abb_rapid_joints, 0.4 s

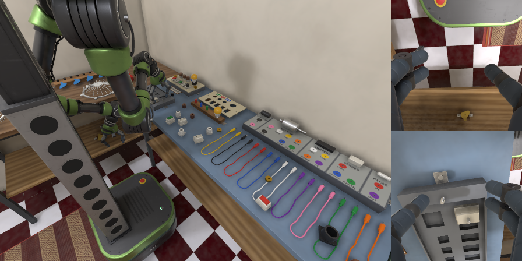R joints -56 11 106 -33 -93 -130, 399 134 877, -2 0 -100, -100 5 3, 69, tips 0 -43 146, 12 43 147, -12 43 146. L joints 0 -41 104 -5 -103 -6, 93 230 625, 0 0 -100, -99 12 0, 69, tips 0 44 145, 12 -42 147, -12 -42 147. Torso joints 600. Base. Camera -30 -709 1413, 48 58 -65, 77 -64 0
T_ROB_R: MoveAbsJ [-55.9,11.1,106.0,-32.7,-93.4,-130.0], vmax, fine, tool0;
T_ROB_R: g_MoveTo 68.7;
T_ROB_R: Set_thumb [0.0,-43.1,145.7];
T_ROB_R: Set_index [11.5,42.7,146.6];
T_ROB_R: Set_middle [-11.5,42.8,146.4];
T_ROB_L: MoveAbsJ [-0.2,-40.6,104.4,-4.6,-103.1,-6.1], vmax, fine, tool0;
T_ROB_L: g_MoveTo 69.1;
T_ROB_L: Set_thumb [0.0,43.8,145.4];
T_ROB_L: Set_index [11.5,-42.4,146.7];
T_ROB_L: Set_middle [-11.5,-42.4,146.7];
Set_torso [600.2];
Set_base [0.0,0.0,0.0];

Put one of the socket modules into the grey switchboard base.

T_ROB_R: MoveAbsJ [-42.8,-3.3,123.0,-27.3,-89.9,-140.7], vmax, fine, tool0;
T_ROB_R: g_MoveTo 68.9;
T_ROB_R: Set_thumb [0.0,-43.3,145.7];
T_ROB_R: Set_index [11.5,42.4,146.6];
T_ROB_L: g_MoveTo 70.2;
T_ROB_L: Set_thumb [0.0,44.6,145.3];
T_ROB_L: Set_index [11.5,-42.8,146.7];
T_ROB_L: Set_middle [-11.5,-42.8,146.7];
